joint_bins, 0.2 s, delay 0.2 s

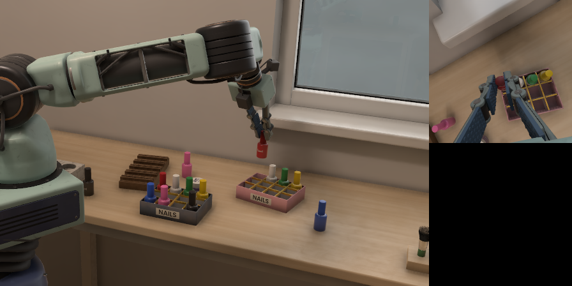R joints 42 77 80 91 -96 54 -139, 714 58 167, 50 13 -86, 24 -97 -1, 15. Torso joints 391. Camera -329 -894 637, 64 69 -34, 75 -66 4

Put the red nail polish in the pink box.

127 134 124 128 120 124 132 0 128
